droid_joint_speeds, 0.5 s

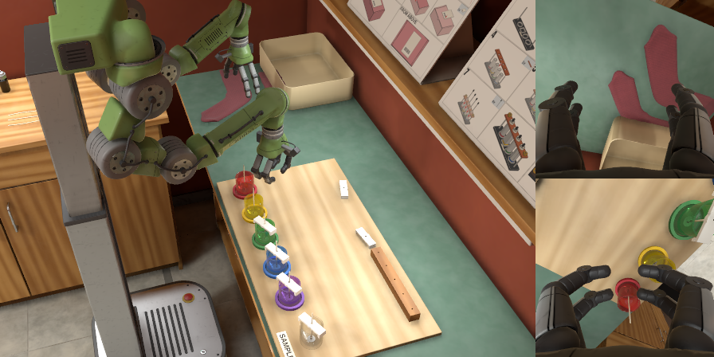R joints -16 -33 78 63 126 140 -74, 420 -103 123, -1 -1 -100, -81 -59 2, 33, tips 19 -24 131, 18 25 131, -18 24 131, -18 -24 131. L joints 22 -22 82 52 122 145 25, 452 346 167, 0 0 -100, -26 97 0, 126, tips 18 74 147, 18 -74 146, -18 -74 147, -18 74 147. Torso joints 822. Base. Camera 8 -1431 1301, 22 73 -65, 95 -30 -2

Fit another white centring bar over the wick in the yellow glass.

[0.48, 0.62, -0.32, -0.40, 0.12, -0.18, -0.01, 0.74, 0.000, 0.000, 0.000, 0.000, 0.000, 0.000, 0.000, 0.000, 0.000, 0.000, 0.000, 0.000, 0.00, 0.00, 0.00, 0.00, 0.00, 0.00, 0.00, 0.00, 0.000, 0.000, 0.000, 0.000, 0.000, 0.000, 0.000, 0.000, 0.000, 0.000, 0.000, 0.000, 0.000, 0.000, 0.000, 0.000]
